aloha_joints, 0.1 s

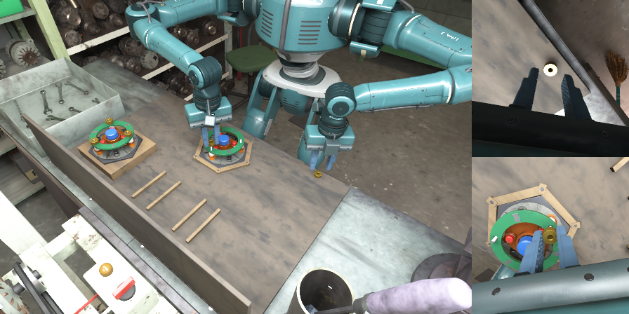R joints 87 25 -93 98 -93 86 -158, 443 -63 94, 0 0 -100, 78 -62 0, 18. L joints 97 60 -114 129 -99 74 99, 341 224 60, 1 0 -100, -49 87 0, 33. Torso joints 365. Base. Camera 932 313 650, -60 -36 -71, -52 86 0
[1.693, 1.043, -1.985, 2.253, -1.730, 1.290, 1.736, 0.30, 1.519, 0.443, -1.629, 1.719, -1.629, 1.500, -2.764, 0.17, 0.365, 0.000, 0.000, 0.000]

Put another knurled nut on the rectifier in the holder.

[1.693, 1.042, -1.985, 2.253, -1.730, 1.290, 1.736, 0.30, 1.505, 0.437, -1.640, 1.713, -1.645, 1.488, -2.762, 0.00, 0.365, 0.000, 0.000, 0.000]
